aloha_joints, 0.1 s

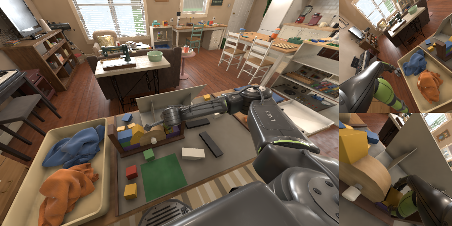R joints 83 41 -101 117 39 -82 81, 471 -154 876, -1 -18 -98, 100 0 -1, 40, tips 14 18 124, 23 73 125, 6 73 125, -10 42 56, -22 42 51. L joints -12 85 69 120 97 -109 27, 297 416 1196, 0 0 -100, -100 0 0, 96, tips 15 12 123, 23 -106 124, 6 -106 125, -10 -40 66, -21 -39 60. Torso joints 407. Base. Head -20 45. Camera 98 -26 1384, 66 -24 -71, -34 -94 0
[-0.203, 1.483, 1.198, 2.096, 1.699, -1.899, 0.470, 1.00, 0.015, 0.012, 0.123, 0.023, -0.106, 0.124, 0.006, -0.106, 0.125, -0.010, -0.040, 0.066, -0.021, -0.039, 0.060, 1.440, 0.715, -1.763, 2.049, 0.686, -1.429, 1.417, 0.42, 0.014, 0.018, 0.124, 0.023, 0.073, 0.125, 0.006, 0.073, 0.125, -0.010, 0.042, 0.056, -0.022, 0.042, 0.051, 0.407, 0.000, 0.000, 0.000, -0.349, 0.785]

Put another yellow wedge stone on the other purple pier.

[-0.203, 1.483, 1.199, 2.096, 1.700, -1.900, 0.471, 1.00, 0.015, 0.012, 0.123, 0.023, -0.106, 0.124, 0.006, -0.106, 0.125, -0.010, -0.040, 0.066, -0.021, -0.039, 0.060, 1.432, 0.706, -1.767, 2.043, 0.678, -1.428, 1.418, 0.26, 0.016, 0.035, 0.121, 0.022, 0.065, 0.123, 0.006, 0.063, 0.122, -0.010, 0.042, 0.056, -0.022, 0.042, 0.051, 0.407, 0.000, 0.000, 0.000, -0.348, 0.785]
